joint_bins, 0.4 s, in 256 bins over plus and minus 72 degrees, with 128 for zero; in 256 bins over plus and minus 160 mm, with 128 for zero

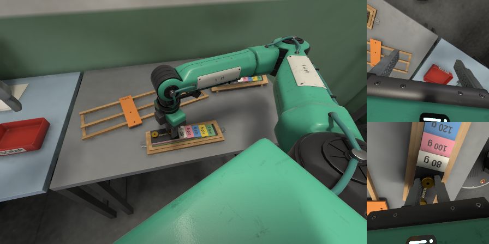R joints 84 53 -89 131 -95 90 165, 427 -200 56, 0 0 -100, -100 -5 0, 26. L joints 116 41 -84 112 -62 103 -104, 462 152 319, 0 0 -100, 0 100 0, 110. Torso joints 556. Base. Camera 118 -43 522, 53 -36 -77, -56 -83 0

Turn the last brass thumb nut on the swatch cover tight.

128 128 129 128 128 129 48 77 128 128 128 128 128 128 128 255 128 128 128 128
